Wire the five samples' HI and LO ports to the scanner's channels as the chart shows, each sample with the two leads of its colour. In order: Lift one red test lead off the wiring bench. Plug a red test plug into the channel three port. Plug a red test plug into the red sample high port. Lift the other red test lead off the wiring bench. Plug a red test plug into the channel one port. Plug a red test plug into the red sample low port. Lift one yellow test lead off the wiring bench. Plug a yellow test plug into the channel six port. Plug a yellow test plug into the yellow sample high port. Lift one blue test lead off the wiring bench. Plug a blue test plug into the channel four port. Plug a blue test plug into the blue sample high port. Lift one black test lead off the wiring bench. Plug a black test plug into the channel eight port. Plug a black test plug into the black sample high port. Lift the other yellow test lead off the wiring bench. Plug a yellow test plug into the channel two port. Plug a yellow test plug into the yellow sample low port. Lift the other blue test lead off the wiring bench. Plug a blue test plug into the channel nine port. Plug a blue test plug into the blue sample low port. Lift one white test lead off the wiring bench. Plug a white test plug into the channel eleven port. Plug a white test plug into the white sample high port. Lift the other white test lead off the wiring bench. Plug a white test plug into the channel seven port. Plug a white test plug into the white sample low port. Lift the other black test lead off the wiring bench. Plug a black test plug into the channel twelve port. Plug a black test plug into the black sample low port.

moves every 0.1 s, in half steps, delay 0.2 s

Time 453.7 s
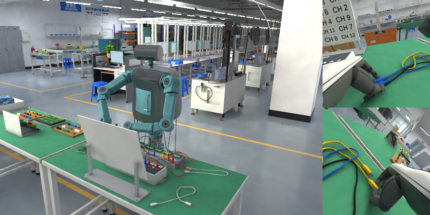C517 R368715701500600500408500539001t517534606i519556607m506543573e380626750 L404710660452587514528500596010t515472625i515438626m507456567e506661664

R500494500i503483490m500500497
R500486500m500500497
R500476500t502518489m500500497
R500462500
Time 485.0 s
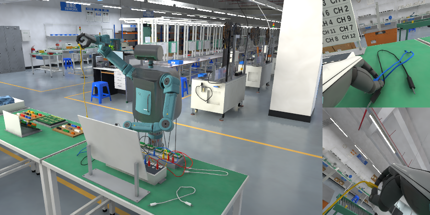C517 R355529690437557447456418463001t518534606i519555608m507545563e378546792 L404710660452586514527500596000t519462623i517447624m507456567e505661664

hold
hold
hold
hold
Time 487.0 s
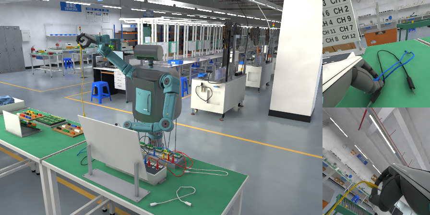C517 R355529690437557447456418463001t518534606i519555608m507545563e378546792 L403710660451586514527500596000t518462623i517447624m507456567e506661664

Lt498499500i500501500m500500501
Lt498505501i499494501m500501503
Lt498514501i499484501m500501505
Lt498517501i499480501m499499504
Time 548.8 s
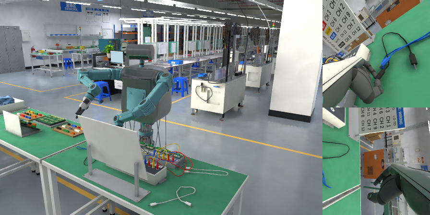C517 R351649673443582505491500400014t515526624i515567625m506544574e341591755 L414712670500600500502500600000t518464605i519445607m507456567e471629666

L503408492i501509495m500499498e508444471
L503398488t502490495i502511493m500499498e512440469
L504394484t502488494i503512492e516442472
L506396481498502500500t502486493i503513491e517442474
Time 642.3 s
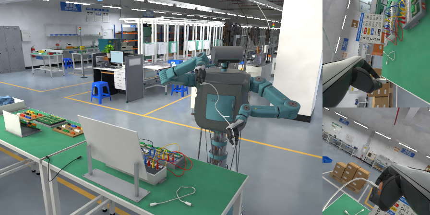C517 R550576592504586449451458424000t518536606i518558608m506545562e504579671 L600659585505581442593517533000t512462624i516442625m507455563e693620622

B498474500
B498468500
B497463500
B496458500
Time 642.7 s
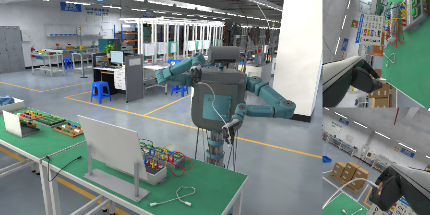C517 R543576596504586449451457424000t518536606i518558608m506545562e497579674 L593659588505581442593517533000t512462624i516442625m507455563e686620625

B496452500
B496448500
B496444500
B495440500
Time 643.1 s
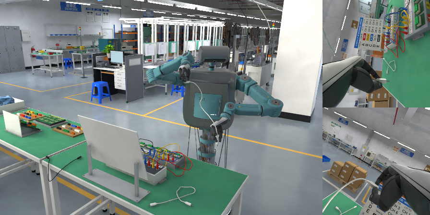C517 R526576603504586449451457424000t518536606i518558608m506545562e481579681 L576659596505581442593517533000t512462624i516442625m507455563e669620633

B495436500
B494433500
B494431500
L500500500 B494430500
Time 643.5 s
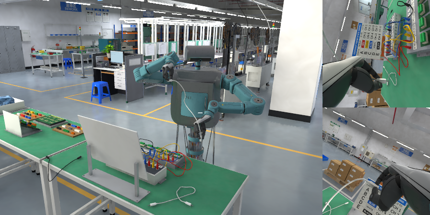C517 R502576614504586449451457424000t518536606i518558608m506545562e457579692 L552659607505581442593517533000t512462624i516442625m507455563e645620644

R500500500 B495429500
B495428500
B494428500
B494429500
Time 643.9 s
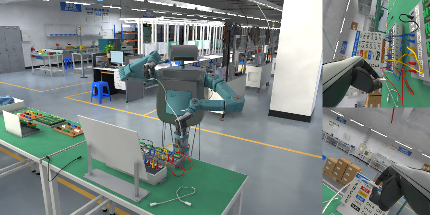C517 R474576627504586449451457424000t518536606i518558608m506545562e428579705 L524659620505581442593517533000t512462624i516442625m507455563e617620656

B494431500
B495432500
B495434500
B495438500
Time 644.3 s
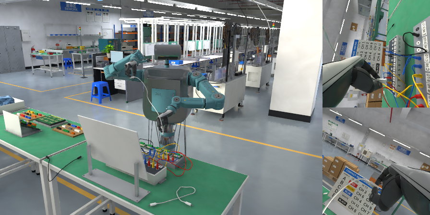C517 R445576640504586449451457424000t518536606i518558608m506545562e400579718 L495659633506581442593517533000t512462624i516442625m507455563e588620669

B495441500
B495445500
B496449500
B496454500
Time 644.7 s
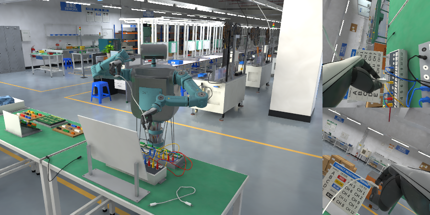C517 R419576652504586449451457424000t518536606i518558608m506545562e374579730 L470659644506581442593517533000t512462624i516442625m507455563e563620681

B497460500
B497466500
B498471500
B498477500
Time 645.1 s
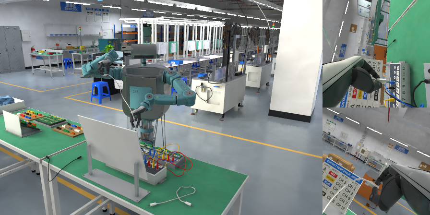C517 R400576660504586449451457424000t518536606i518558608m506545562e355579738 L451659653506581442593517533000t512462624i516442625m507455563e544620689

B499483500
B499489500
hold
hold
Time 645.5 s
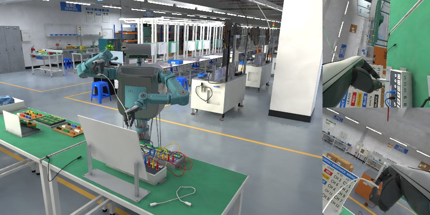C517 R391576664504586449451457424000t518536606i518558608m506545562e346579743 L441659657506581442593517533000t512462624i516442625m507455563e534620694

hold
R498504498507500493500 L490502469
R494512497512502483500 L475504439
R491530491517502476500 L466510415
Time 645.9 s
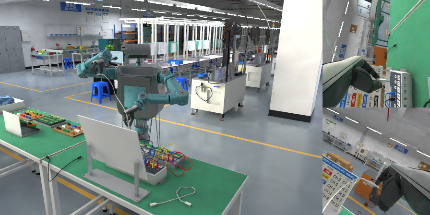C517 R390576665504586449451457424000t518536606i518558608m506545562e345579743 L441659658505581442593517533000t512462624i516442625m507455563e533620694

R492550487519502474500 L465520403500502500500
R490566483521502472500 L467538405
R488578482521502472500 L472558414e445512491
R486588480520502472500 L478580431e448524500
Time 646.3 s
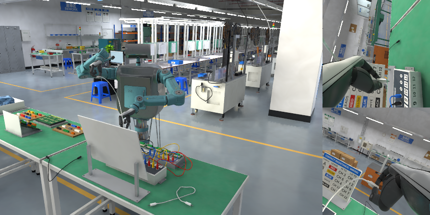C517 R389581664515589457445472421000t518536606i518558608m506545562e345583742 L435660644506581442593517533000t512462624i516442625m507455563e525620691

R486592480520502472500 L486590448e453534506
R486590480520502472500 L494584469e464536512
R488582482521502472500 L500564486e476528511
R490566485521502472500 L500536496
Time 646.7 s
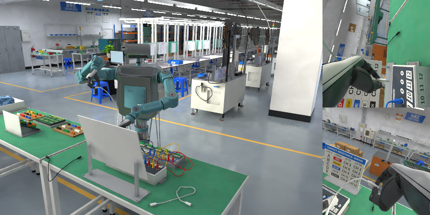C517 R387600660535590473441498420000t518536606i518558608m506545562e343593742 L430676626505582442593517532000t512462624i516442625m507455563e514624691

R491552489519502474500
R495532493515500478500
R497516496510500483500
hold
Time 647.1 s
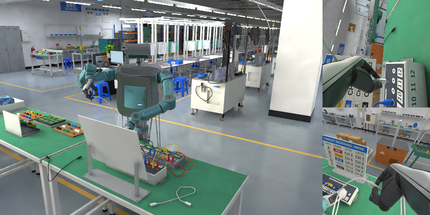C517 R386615657552584486442522422000t518536606i518558608m506545562e344601742 L430685624505581442593517532000t512462624i516442625m507455563e510628692

R500500500502500498500
hold
hold
hold
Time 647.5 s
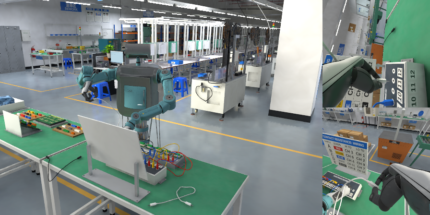C517 R386617657558581490444531423000t518536606i518558608m506545562e345602742 L430685624505581442593517532000t512462624i516442625m507455563e511628692

hold
hold
hold
R498502500
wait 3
L498510498
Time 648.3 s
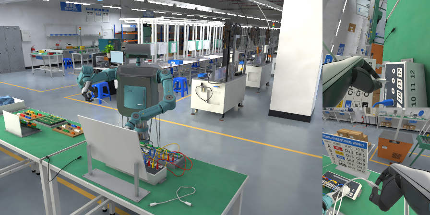C517 R385617657558581490444531423000t518536606i518558608m506545562e345602742 L430685624505581442593517532000t512462624i516442625m507455563e511628692

L496518498502500502500
L496518500
L500510498
L500506500
L500508500
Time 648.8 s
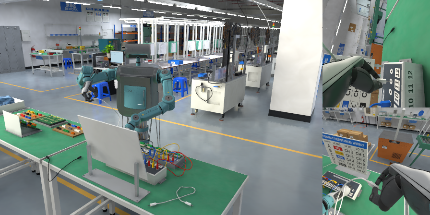C517 R385617657558581490444531423000t518536606i518558608m506545562e345602742 L429688624505582443593518532000t512462624i516442625m507455563e509629693

L500510500
L500510500
hold
hold
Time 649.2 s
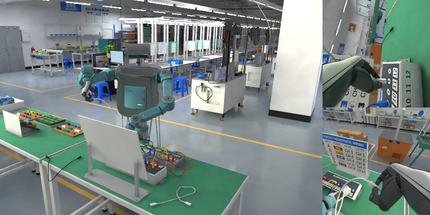C517 R385617657558581490444531423000t518536606i518558608m506545562e345602742 L429689624504582443593518532000t512462624i516442625m507455563e509630693

hold
L500508500t507468485i506531484
L500514500t508467484i507532483
L504520502t508467483i507533482
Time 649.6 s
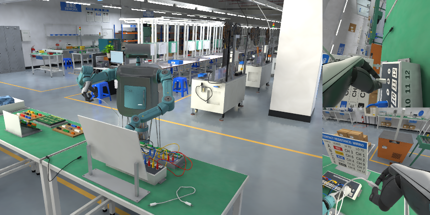C517 R385617657558581490444531423000t518536606i518558608m506545562e345602742 L429690624504582442593518532000t512462624i516442625m507455563e508630693

L508524503
L510524503
L512528503
R500500498 L514532504
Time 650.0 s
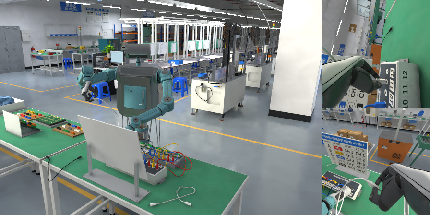C517 R385617657558581490444531423000t518536606i518558608m506545562e345602742 L429691624504581442593519532000t510461623i516442625m507455563e508632694

L516536504
L514530504
L512526503
L506512499
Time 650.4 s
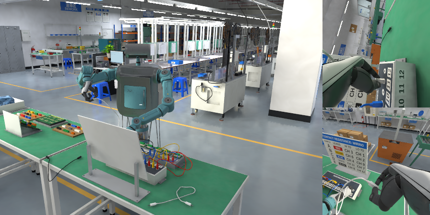C517 R385617657558581490444531423000t518536606i518558608m506545562e345602742 L429693625503581441593520532000t508459622i516440626m507455563e508633695

L502500496
L502500496502500496500
hold
hold
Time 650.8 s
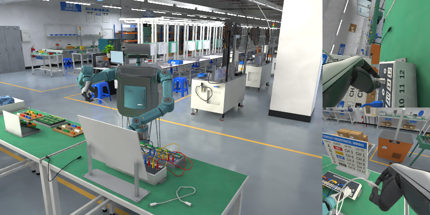C517 R385617657558581490444531423000t518536606i518558608m506545562e345602742 L429693625504582442593519532000t509459623i516441626m507455563e508633695

hold
Lt507476490i505527488
Lt502492497i501510497
Lt500501500i500499500
Li500499500
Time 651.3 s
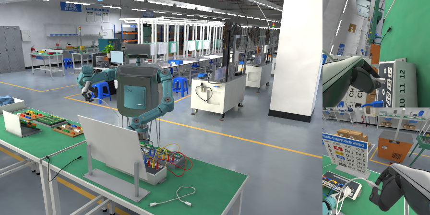C517 R385617657558581490444531423000t518536606i518558608m506545562e345602742 L429693624504582443593518532000t510459623i516441626m507455563e508632694

Lt501501500i500499500
Lt501502500i500499500
Lt502508500i500496499m500500502
L500500500t503512501i500492499m500499504
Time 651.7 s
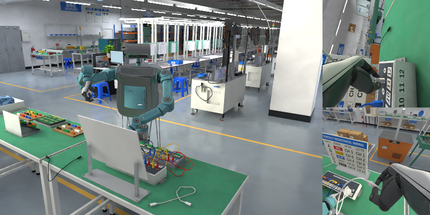C517 R385617657558581490444531423000t518536606i518558608m506545562e345602742 L430693624504582443593518532000t509461623i515438626m507455563e508632694

Lt504510501i500492499m500501506
Li499497500m500503506
L498498502t503503501i500502500m500502507
L499488506i500503500
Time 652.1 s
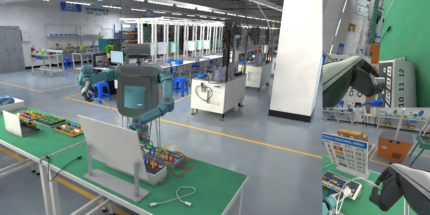C517 R385617657558581490444531423000t518536606i518558608m506545562e345602742 L430693624504582443593517532014t512471624i516431625m507455567e508632694

L499478510
L498466516
L497458522
L499448524
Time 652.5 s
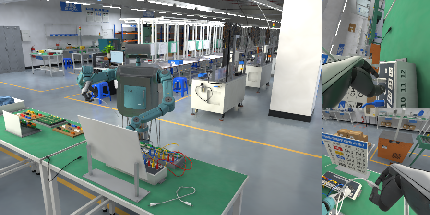C517 R385617657558581490444531423000t518536606i518558608m506545562e345602742 L430691625504582443593518532015t515474625i515432625m507457573e509631694

L501444528
L515456542e541482497
L533470556
L546472570
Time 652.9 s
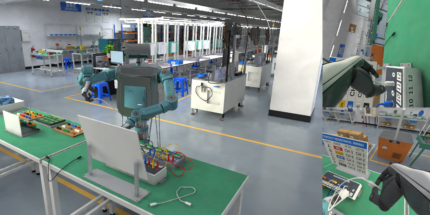C517 R385617657558581490444531423000t518536606i518558608m506545562e345602742 L429682630504582442593518532015t515474625i515432625m507457574e515628693

L551464579502500500500
L547452580507500505500
L539440577515500508500
L522424565523498513500
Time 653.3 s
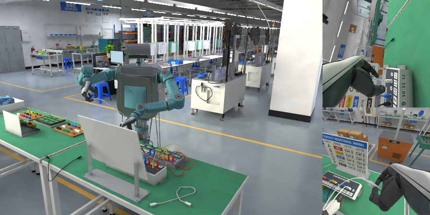C517 R385617657558581490444531423000t518536606i518558608m506545562e345602742 L438673645504582443593518532015t515474625i515432625m507457574e528626695

L504412551528498518500e529452493
L482404532532498520500e506448483
L466402516532500518500
L453400504530500518500
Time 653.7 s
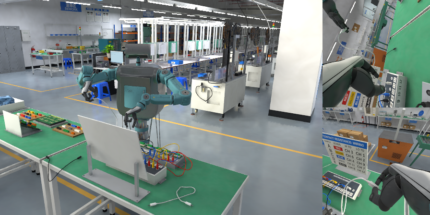C517 R385617657558581490444531423000t518536606i518558608m506545562e345602742 L442658659496589455591522535015t515474625i515432625m507457574e539619697

L446404497528500518500
Rt501516490i504483488 L442408493526498517500
L441408491526498517500
L441410489526498519500
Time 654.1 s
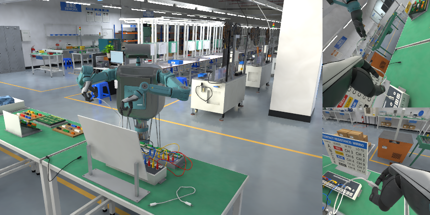C517 R385617657558581490444531423000t518536606i518558608m506545562e345602742 L435640662486595472588525540015t515474625i515432625m507457574e533611691

L439412489526500519500
L439416489528500520500
L437418488530498520500
L437428486530498520500e439474491
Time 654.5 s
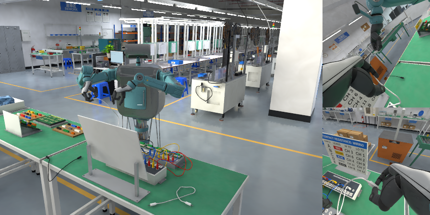C517 R385617657558581490444531423000t518536606i518557608m506545562e345602742 L420619660472596493584528547015t515474625i515432625m507457574e521604687

L437442484530498522500e442482495
L438462476528498521500
L437482468526498517500
L444498467515498512500
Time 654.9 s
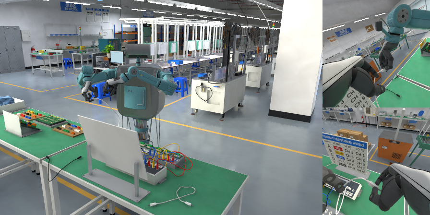C517 R385617657558581490444531423000t518536606i518557608m506545562e345602742 L406604658458590514579528554015t515474625i515432625m507457574e508599684

L455508470
L476508481
hold
L500500498500500500500
